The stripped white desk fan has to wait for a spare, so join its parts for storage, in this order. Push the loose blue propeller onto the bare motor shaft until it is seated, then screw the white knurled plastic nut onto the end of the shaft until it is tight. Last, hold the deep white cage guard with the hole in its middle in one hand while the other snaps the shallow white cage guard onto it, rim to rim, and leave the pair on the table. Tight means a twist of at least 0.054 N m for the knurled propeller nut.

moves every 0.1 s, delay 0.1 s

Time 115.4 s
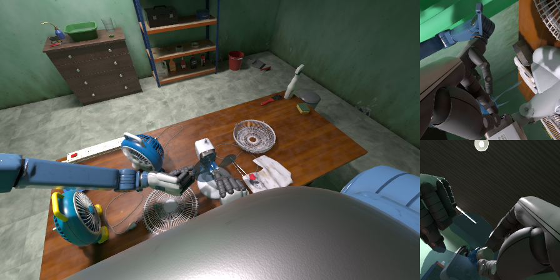C550 R507665345461500592492400497011t522544677i522589678m510564589r486561580l468560572e622642247 L481669353566518573428492568000t521444676i524427678m509438597r486442586l470443578e359567292

hold
Rm500500501r500500501l500500501
Rt500500499i500501499m500500502r500499502l500499502
Rt500495500i500505500m500499504r500499503l501499503
Rt495496500i505504500m500499504r500499503 Lt501497499
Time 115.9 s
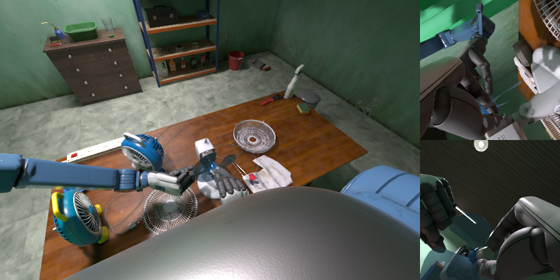C550 R507665345461500592492400497012t522543676i521591678m510563591r486560581l468559573e622642247 L481669353566518573428492568000t521444676i524427678m509438597r486442586l470443578e359567292

Rt488499500i512500500m500500504r500500503l501500502 Lt501496499i501504499
Rt482505500i516494500m500500503r500500503l500500502 Li500504499
Rt484509500i515492500
R500499499t492510500i507491500m500500502r500499502l500499502
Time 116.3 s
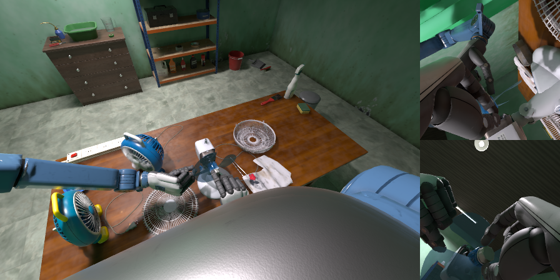C550 R507665345461500592492400497012t507543677i536590678m510563595r486560585l468559576e622642247 L481669353566518573428492568000t521444676i524427678m509438597r486442586l470443578e359567291

Rt502511500i500490499
Rt508512499i494488497m500500502r500500501
Rt511508500r500500501l501500501
Ri495493498
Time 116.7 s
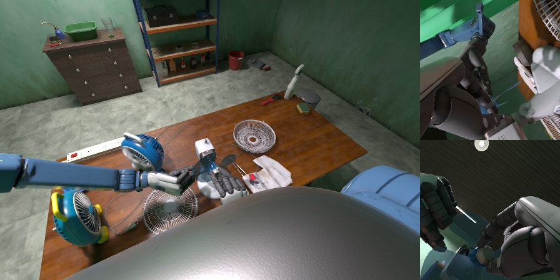C550 R507665345461500592492400497000t504551677i539582678m510563597r486559586l468558578e622642247 L481669353566518573428492568000t521444676i524427678m509438597r486442586l470443578e359567291

Rt510506499i495493498r500500501
Rt511507498i494494497m500500501
Rt512507498i493493497
Rt513508497i492493496r500500501
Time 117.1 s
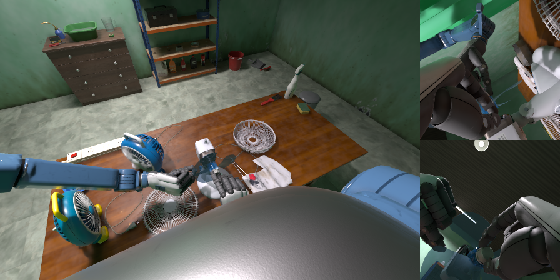C550 R507665345461500592492400497005t509548677i535585679m510563598r486559587l469558579e622642247 L481669353566518573428492568000t521444676i524427678m509438597r486442586l470443578e359567292

Rt513509497i492492497
Rt512510497i493490497
Rt510511497i494489497
Rt505500499i496499499
